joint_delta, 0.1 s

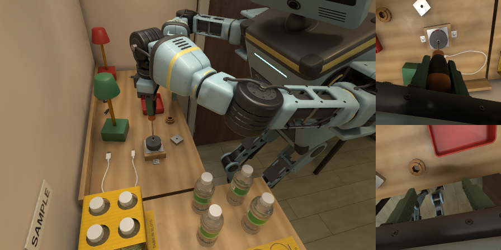R joints 111 56 -87 123 -93 90 -107, 419 -241 122, 0 0 -100, -11 -99 0, 78. L joints 121 1 -84 65 92 -98 -143, 552 -33 215, 0 0 -100, 46 89 0, 29. Torso joints 414. Base. Camera 651 497 631, -30 -68 -67, -94 34 7

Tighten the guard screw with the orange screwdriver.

L502498504494503494567471 B500500500
